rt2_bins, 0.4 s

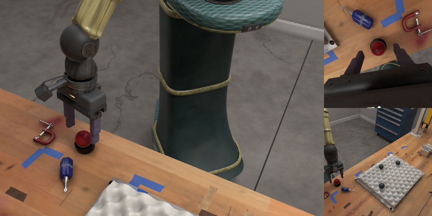R 384 -489 61, 10 -15 -98, -83 -55 0, 72. Camera 985 -484 679, -69 22 -69, 30 95 0

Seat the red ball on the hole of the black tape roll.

0 125 132 187 128 128 128 87
